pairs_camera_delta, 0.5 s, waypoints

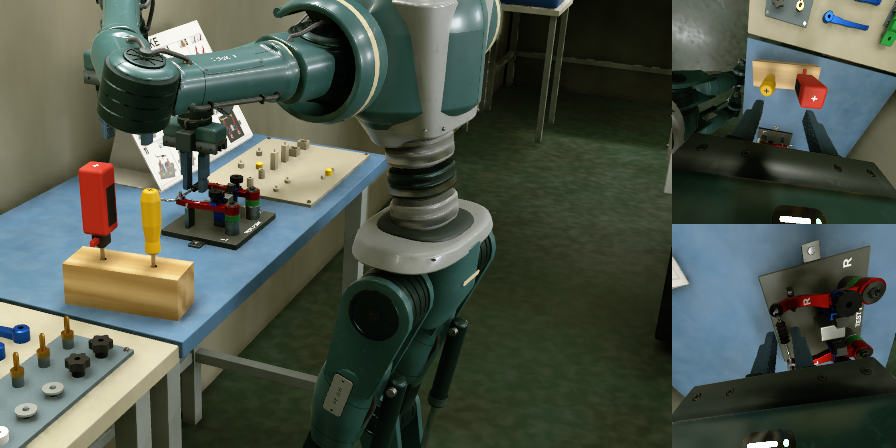R -266 -76 1869, -5 92 38, 93 18 -32, 22. L -310 -135 1470, -4 92 38, -93 -18 32, 56. Base. Camera 734, 4 -92 -39

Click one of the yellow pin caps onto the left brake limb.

R: position x=+4 y=-25 z=-7 | L: position x=+0 y=+0 z=+0 | base forward=+0 left=+0 turn_left=+0.0
